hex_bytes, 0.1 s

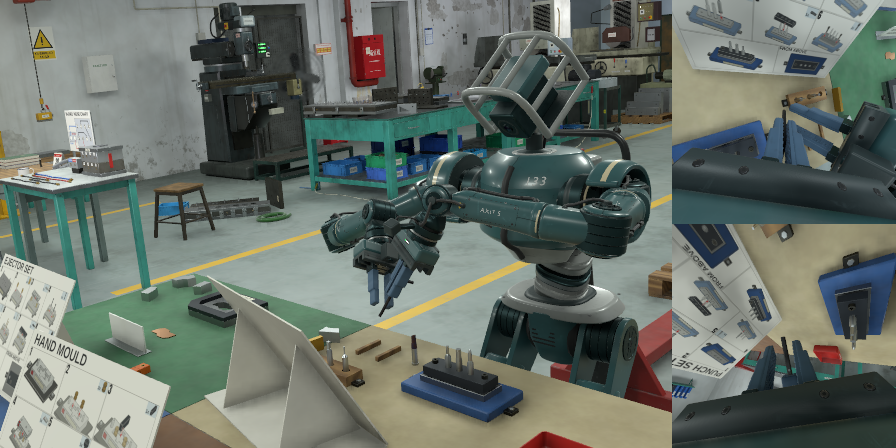R 51 507 1440, -7 71 -70, 83 43 35, 24. L 75 478 1418, -49 86 11, -25 -26 93, 5. Base. Camera 703, -2 23 97, 100 9 0

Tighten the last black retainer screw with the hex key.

80280481E800800800C76800800800800800800FFB800800800
